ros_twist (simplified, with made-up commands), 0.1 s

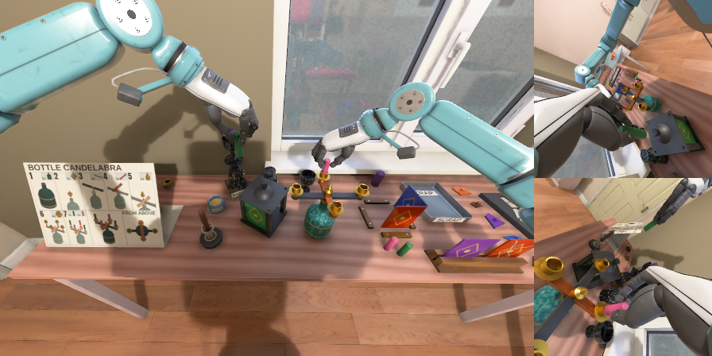R 600 -172 239, 28 0 -96, 13 99 3, 15, tips 14 32 125, 21 60 126, 4 62 125. L 541 64 354, 30 -6 -95, 15 99 -1, 9, tips 14 -32 124, 20 -55 126, 3 -57 125. Base. Head 0 42. Camera 195 0 547, 74 0 -67, 0 -100 0

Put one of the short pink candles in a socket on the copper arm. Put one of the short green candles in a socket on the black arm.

right_twist: {linear: {x: -0.001, y: -0.004, z: 0.088}, angular: {x: 0.00, y: 0.00, z: 0.00}}
right_gripper: {position: 0.032}
right_thumb: {thumb_x: 0.000, thumb_y: 0.000, thumb_z: 0.000}
right_index: {index_x: 0.000, index_y: 0.017, index_z: 0.001}
right_middle: {middle_x: 0.000, middle_y: 0.000, middle_z: 0.000}
left_twist: {linear: {x: 0.000, y: -0.197, z: -0.060}, angular: {x: 0.00, y: 0.00, z: 0.00}}
left_gripper: {position: 0.000}
left_thumb: {thumb_x: 0.000, thumb_y: 0.000, thumb_z: 0.000}
left_index: {index_x: 0.000, index_y: 0.000, index_z: 0.000}
left_middle: {middle_x: 0.000, middle_y: 0.000, middle_z: 0.000}
cmd_vel: {linear: {x: 0.000, y: 0.000}, angular: {z: 0.00}}
head: {pan: 0.00, tilt: 0.00}
